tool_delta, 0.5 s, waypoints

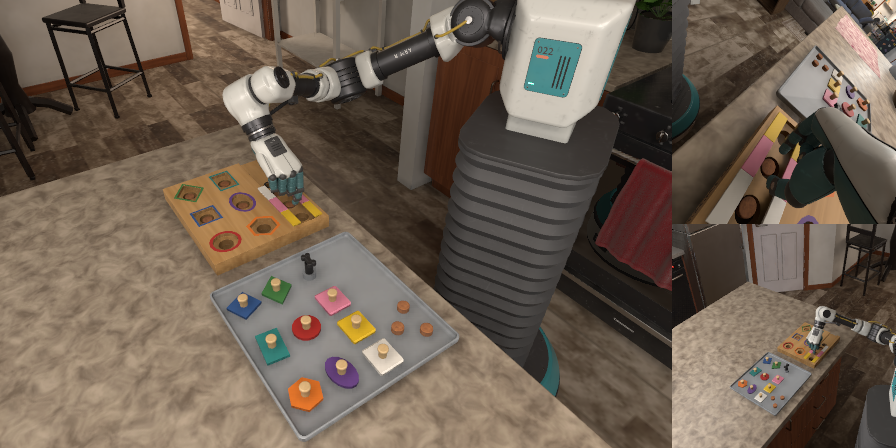R -109 612 834, 0 100 0, 66 0 -75, 19, tips 15 23 124, 15 68 126, 7 44 65, -10 42 58, -22 41 53. Base. Camera 662, -1 64 77, 100 1 0

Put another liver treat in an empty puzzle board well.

R468643475499500535499t500501500i500503500m499499508r500499508l500499505 B500500500
